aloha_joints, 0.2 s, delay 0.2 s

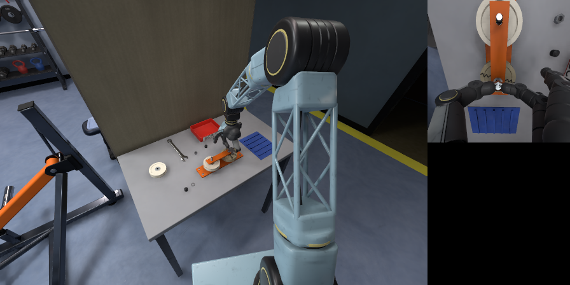R joints 8 33 10 106 -8 42 -16, 701 2 80, 0 0 -100, 92 40 0, 9, tips 0 -18 158, 30 94 176, 0 14 160, -30 94 176. Torso joints 482. Camera 22 191 789, 72 -11 -69, -15 -99 0
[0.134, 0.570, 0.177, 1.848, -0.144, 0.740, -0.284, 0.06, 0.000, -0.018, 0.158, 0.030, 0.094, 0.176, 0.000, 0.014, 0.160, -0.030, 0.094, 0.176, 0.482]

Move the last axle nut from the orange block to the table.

[0.143, 0.568, 0.188, 1.848, -0.148, 0.743, -0.317, 0.00, 0.000, -0.012, 0.155, 0.030, 0.095, 0.176, 0.000, 0.006, 0.156, -0.030, 0.095, 0.176, 0.482]
